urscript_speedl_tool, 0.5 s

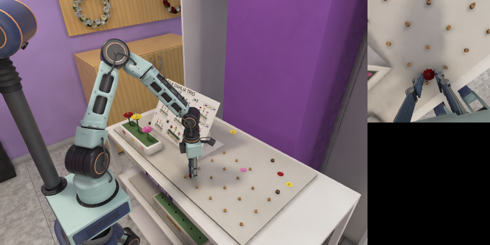R 8 769 811, 0 100 0, 22 0 -98, 35. Base. Camera 819, -2 53 85, 100 4 0

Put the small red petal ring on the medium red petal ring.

speedl(in_tool([-0.082, -0.144, -0.125, 0.01, 0.00, -0.22]), a=5)
rq_move(200)
set_base([0.000, 0.000, 0.000])
